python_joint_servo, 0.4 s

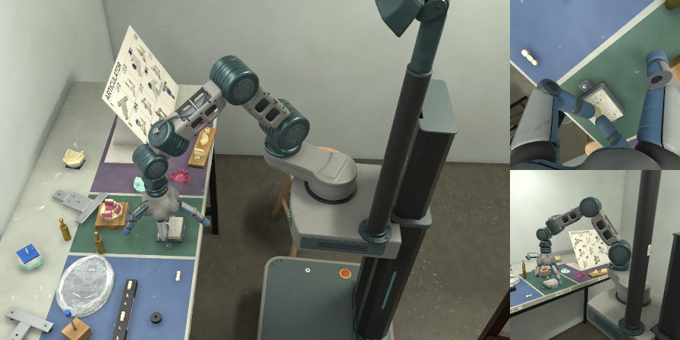R joints 23 -61 30 99 -3 54 119, 517 189 42, -6 -1 -100, 20 -98 -1, 8, tips 0 -13 127, 111 0 148, 0 14 127, -112 0 147. Torso joints 584. Base. Camera 191 1115 1221, 6 -71 -70, -99 -10 2
arm.servo_j([0.395, -1.061, 0.522, 1.726, -0.051, 0.940, 2.072])
arm.gripper.move(0.008)
arm.move_thumb(0.000, -0.013, 0.127)
arm.move_index(0.111, 0.000, 0.148)
arm.move_middle(0.000, 0.014, 0.127)
arm.move_ring(-0.112, 0.000, 0.147)
torso.move(0.584)
base.move(0.000, 0.000, 0.000)

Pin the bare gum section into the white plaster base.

arm.servo_j([0.396, -1.065, 0.536, 1.737, -0.048, 0.914, 2.071])
arm.gripper.move(0.005)
arm.move_thumb(0.000, -0.012, 0.126)
arm.move_middle(0.000, 0.012, 0.126)
